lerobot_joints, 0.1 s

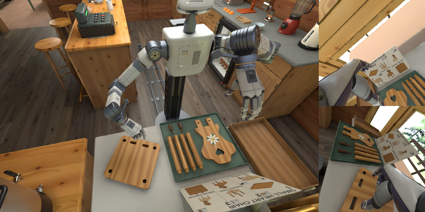R joints 3 50 15 102 82 -89 -49, 447 -410 142, 0 1 -100, 57 82 0, 55, tips 15 -1 125, 15 95 126, 6 43 74, -10 40 66, -22 39 60. L joints 108 6 -70 68 65 -98 57, 624 -30 501, 0 0 -100, -100 0 0, 96, tips 15 12 123, 21 -106 124, 4 -106 125, -13 -107 122, -28 -104 102. Torso joints 719. Base. Camera 913 -380 916, -64 14 -76, 22 97 -1
{"right_j1.pos": 2.8, "right_j2.pos": 50.1, "right_j3.pos": 15.3, "right_j4.pos": 102.2, "right_j5.pos": 81.7, "right_j6.pos": -89.4, "right_j7.pos": -49.4, "right_grip.pos": 58, "right_thumb_x.pos": 15.2, "right_thumb_y.pos": -1.4, "right_thumb_z.pos": 124.7, "right_index_x.pos": 14.6, "right_index_y.pos": 94.9, "right_index_z.pos": 125.7, "right_middle_x.pos": 6.1, "right_middle_y.pos": 43.1, "right_middle_z.pos": 74.5, "right_ring_x.pos": -10.0, "right_ring_y.pos": 40.1, "right_ring_z.pos": 66.2, "right_little_x.pos": -21.8, "right_little_y.pos": 38.8, "right_little_z.pos": 59.9, "left_j1.pos": 108.0, "left_j2.pos": 5.8, "left_j3.pos": -70.1, "left_j4.pos": 67.7, "left_j5.pos": 65.5, "left_j6.pos": -98.4, "left_j7.pos": 56.8, "left_grip.pos": 100, "left_thumb_x.pos": 15.1, "left_thumb_y.pos": 12.0, "left_thumb_z.pos": 123.1, "left_index_x.pos": 21.1, "left_index_y.pos": -105.7, "left_index_z.pos": 124.2, "left_middle_x.pos": 4.0, "left_middle_y.pos": -106.2, "left_middle_z.pos": 125.3, "left_ring_x.pos": -12.5, "left_ring_y.pos": -106.9, "left_ring_z.pos": 121.5, "left_little_x.pos": -28.1, "left_little_y.pos": -104.4, "left_little_z.pos": 102.2, "t1.pos": 719.4, "forward.pos": 0.0, "left.pos": 0.0, "turn_left.pos": 0.0}

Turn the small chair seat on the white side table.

{"right_j1.pos": 3.0, "right_j2.pos": 48.0, "right_j3.pos": 10.8, "right_j4.pos": 96.9, "right_j5.pos": 80.8, "right_j6.pos": -87.4, "right_j7.pos": -59.5, "right_grip.pos": 58, "right_thumb_x.pos": 14.8, "right_thumb_y.pos": -1.5, "right_thumb_z.pos": 124.8, "right_index_x.pos": 14.6, "right_index_y.pos": 95.2, "right_index_z.pos": 125.7, "right_middle_x.pos": 6.1, "right_middle_y.pos": 43.2, "right_middle_z.pos": 74.6, "right_ring_x.pos": -10.1, "right_ring_y.pos": 40.1, "right_ring_z.pos": 66.4, "right_little_x.pos": -20.9, "right_little_y.pos": 38.8, "right_little_z.pos": 59.3, "left_j1.pos": 108.0, "left_j2.pos": 5.9, "left_j3.pos": -70.1, "left_j4.pos": 67.8, "left_j5.pos": 65.5, "left_j6.pos": -98.5, "left_j7.pos": 56.8, "left_grip.pos": 100, "left_thumb_x.pos": 15.1, "left_thumb_y.pos": 12.0, "left_thumb_z.pos": 123.1, "left_index_x.pos": 21.1, "left_index_y.pos": -105.7, "left_index_z.pos": 124.2, "left_middle_x.pos": 4.0, "left_middle_y.pos": -106.2, "left_middle_z.pos": 125.3, "left_ring_x.pos": -12.5, "left_ring_y.pos": -106.9, "left_ring_z.pos": 121.5, "left_little_x.pos": -28.1, "left_little_y.pos": -104.4, "left_little_z.pos": 102.2, "t1.pos": 719.4, "forward.pos": 0.1, "left.pos": 0.0, "turn_left.pos": 0.0}
